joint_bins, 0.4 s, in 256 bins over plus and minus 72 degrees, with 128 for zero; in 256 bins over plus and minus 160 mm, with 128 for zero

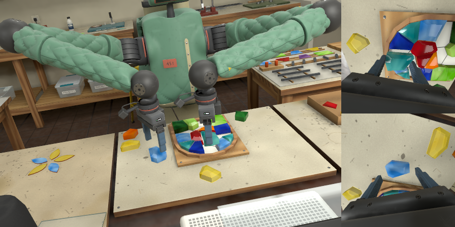R joints 123 42 -125 117 -74 69 129, 679 -175 859, 0 0 -100, -91 -42 0, 89. L joints 107 29 -104 107 102 -80 -26, 711 2 869, 0 0 -100, -98 20 0, 64. Torso joints 480. Camera 1546 -165 1371, -90 6 -43, 13 98 -13

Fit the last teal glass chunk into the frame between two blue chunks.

127 128 127 129 126 126 130 207 127 128 127 128 127 129 129 126 128
